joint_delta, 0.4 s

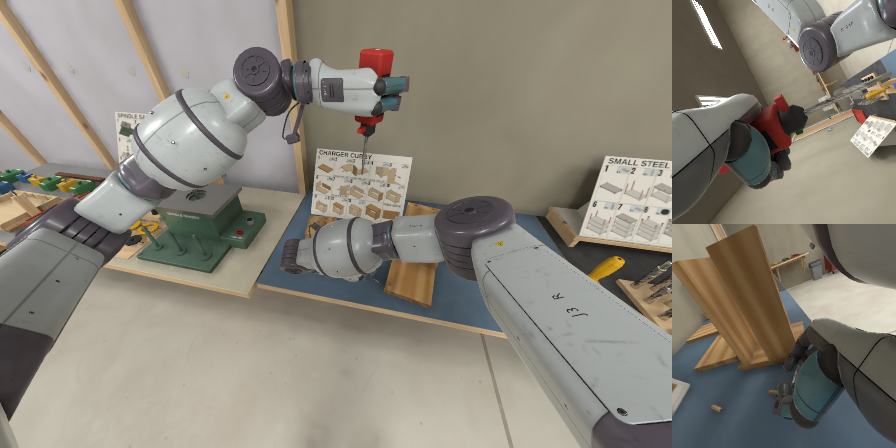R joints 103 -3 -118 79 60 -116 -141, 708 41 826, 69 -33 -64, -42 -91 1, 7, tips 24 38 133, 26 78 135, 9 54 93. L joints 89 47 -45 112 -51 36 57, 702 5 1353, 71 -70 -3, 70 71 -11, 0, tips 13 -56 141, 27 -38 131, 8 -44 97. Torso joints 473. Base. Head 13 41. Camera 203 19 1442, 74 17 -66, 22 -98 0

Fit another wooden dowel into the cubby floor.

R455500513459454504484501t500500500i500500500m500500500 L502501498499500502503500t504481492i499503497m501505495 B500500500
